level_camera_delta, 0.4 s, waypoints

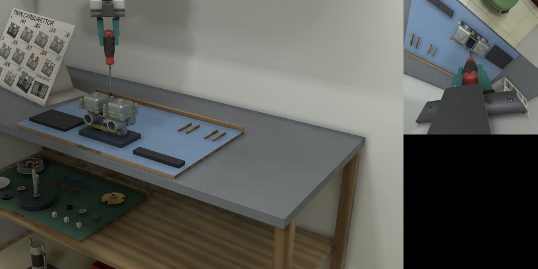R -260 403 1619, 0 100 0, -98 0 -20, 31. Base. Camera 705, 1 39 92, 100 -2 0

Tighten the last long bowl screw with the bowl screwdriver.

R500502502500609500490 B500500500
